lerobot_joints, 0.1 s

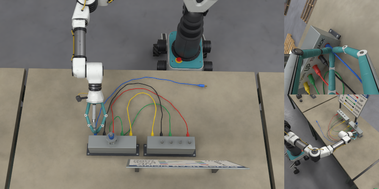R joints 111 75 -112 80 -91 30 8, 769 -515 57, 76 0 -65, -65 0 -76, 3, tips 0 -6 197, 6 5 200, -7 5 200. Torso joints 221. Base. Camera 1354 -315 1703, -43 1 -90, -2 100 2
{"j1.pos": 110.7, "j2.pos": 74.9, "j3.pos": -111.8, "j4.pos": 79.7, "j5.pos": -91.5, "j6.pos": 30.3, "j7.pos": 7.5, "grip.pos": 1, "thumb_x.pos": 0.0, "thumb_y.pos": -6.4, "thumb_z.pos": 197.3, "index_x.pos": 6.2, "index_y.pos": 5.1, "index_z.pos": 199.7, "middle_x.pos": -6.7, "middle_y.pos": 5.4, "middle_z.pos": 199.5, "t1.pos": 221.3, "forward.pos": 0.0, "left.pos": 0.0, "turn_left.pos": 0.0}

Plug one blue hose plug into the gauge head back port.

{"j1.pos": 110.8, "j2.pos": 75.1, "j3.pos": -111.8, "j4.pos": 79.9, "j5.pos": -91.5, "j6.pos": 30.6, "j7.pos": 7.5, "grip.pos": 10, "thumb_x.pos": 0.0, "thumb_y.pos": -18.4, "thumb_z.pos": 199.3, "index_x.pos": 15.2, "index_y.pos": 9.1, "index_z.pos": 199.7, "middle_x.pos": -15.7, "middle_y.pos": 9.4, "middle_z.pos": 199.5, "t1.pos": 221.3, "forward.pos": -0.2, "left.pos": -0.1, "turn_left.pos": 0.0}
